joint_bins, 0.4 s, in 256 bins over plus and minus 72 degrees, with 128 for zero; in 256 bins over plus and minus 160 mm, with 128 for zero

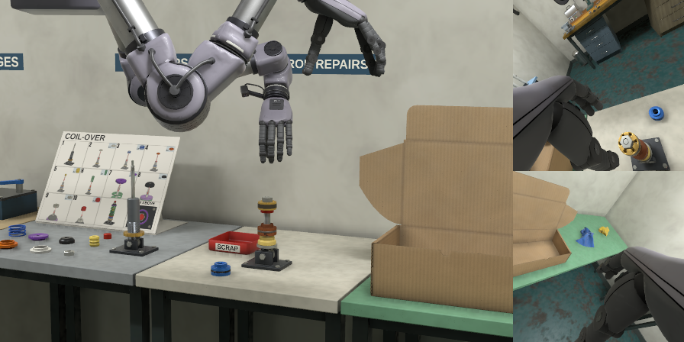R joints 23 16 126 -163 111 -170, 479 -199 1262, 0 0 -100, 100 0 0, 96, tips 15 -12 123, 26 105 124, 5 106 125, -16 106 122, -40 102 103. L joints 12 28 95 68 -108 -86, 418 335 1049, 0 0 -100, 18 98 -1, 67, tips 15 -6 124, 24 -87 126, 5 -88 125, -14 -88 122, -37 -90 109. Torso joints 768. Base. Camera 182 -1601 1286, 11 98 -14, 99 -11 0

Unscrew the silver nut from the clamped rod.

128 128 128 128 128 128 255 128 128 128 128 128 128 128 128 128 128 128 128 128 128 128 133 121 118 119 117 107 96 128 118 128 127 136 128 128 136 128 129 136 128 130 139 128 128 128 128 128
